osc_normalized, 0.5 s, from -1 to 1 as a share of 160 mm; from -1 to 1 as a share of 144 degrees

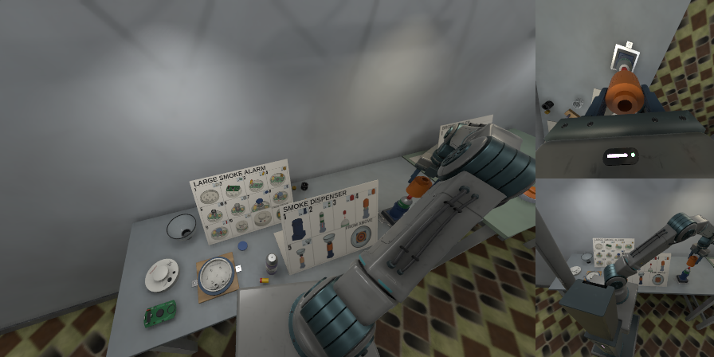R 452 -504 254, 1 0 -100, -82 -58 -1, 58. Base. Camera 5 143 805, 70 -6 -72, -9 -100 0

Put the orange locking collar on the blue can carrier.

[0.005, -0.021, -0.105, 0.000, 0.000, 0.000, 0.12, 0.000, 0.000, 0.000]
